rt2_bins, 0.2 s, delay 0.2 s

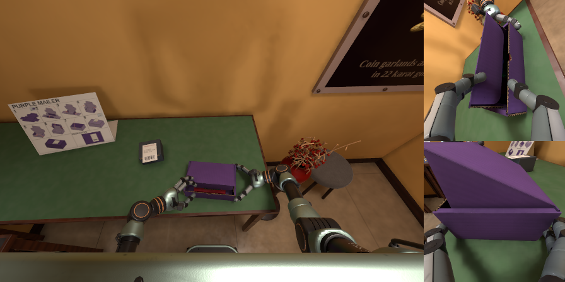R 449 -111 43, 1 90 -43, 100 -1 0, 126, tips 0 -87 138, 12 91 136, -12 87 139. L 385 85 118, 55 -68 -48, -65 1 -76, 48, tips 0 32 145, 12 -22 144, -12 -45 148. Base. Head 0 53. Camera 126 0 817, 60 0 -80, 0 -100 0

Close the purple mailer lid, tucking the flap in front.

0 128 128 128 128 128 128 0 128 128 128 128 128 128 128 128 128 127 128 125 128 128 128 158 128 128 128 128 128 128 128 128 128 128 128 128 128 128
